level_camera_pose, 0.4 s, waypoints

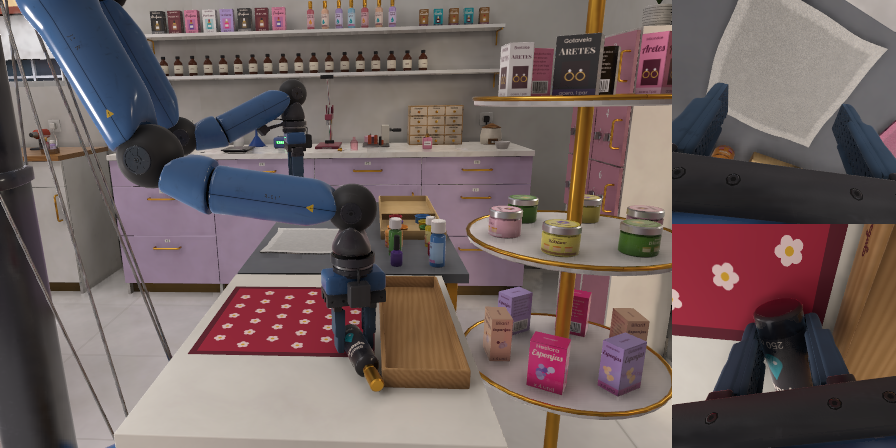R 22 388 732, 0 100 0, 98 0 22, 38. L -116 211 1360, 0 100 0, -20 0 98, 94. Base. Camera 407, 0 25 97, 100 2 0
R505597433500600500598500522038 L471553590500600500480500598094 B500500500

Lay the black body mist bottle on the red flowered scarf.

R505594434500600500598500521027
